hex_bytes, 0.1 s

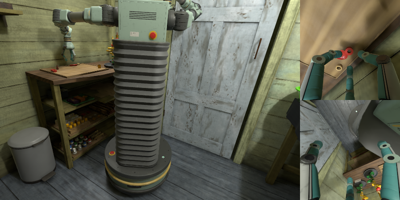R 107 -54 1252, 0 100 0, -100 0 4, 142, tips 0 -82 147, 71 41 147, -71 41 147. L -707 247 1426, 0 100 0, -79 0 -61, 46, tips 0 31 147, 27 -16 147, -27 -16 146. Base. Camera 1117, 2 39 92, 100 -6 0

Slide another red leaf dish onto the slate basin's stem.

800800800800800800000800800800800800800800800800814804866800800800ACD800800800800800800800800800800800800
